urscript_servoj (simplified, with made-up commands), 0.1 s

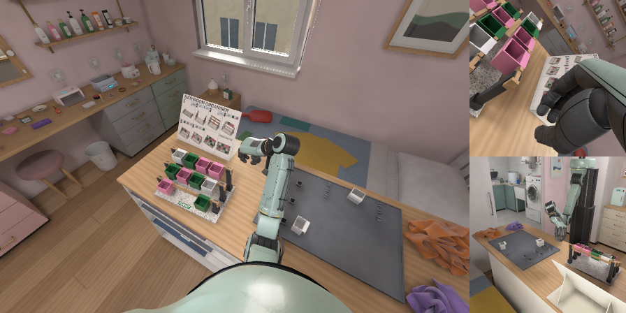R joints -3 27 105 38 -99 -61, 654 165 222, 30 6 -95, 22 97 13, 14, tips 19 40 148, 31 72 150, 9 73 149, -13 48 80. Torso joints 714. Base. Camera 105 28 845, 64 24 -73, 35 -94 0
servoj([-0.0558, 0.4657, 1.8299, 0.6601, -1.7229, -1.0682])
rq_move(225)
set_thumb([0.019, 0.040, 0.148])
set_index([0.031, 0.072, 0.150])
set_middle([0.009, 0.073, 0.149])
set_ring([-0.013, 0.048, 0.080])
set_torso([0.714])
set_base([0.000, 0.000, 0.0000])

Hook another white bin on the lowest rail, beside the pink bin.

servoj([0.0322, 0.4760, 1.7997, 0.6596, -1.6952, -1.0253])
set_thumb([0.019, 0.039, 0.148])
set_index([0.030, 0.072, 0.150])
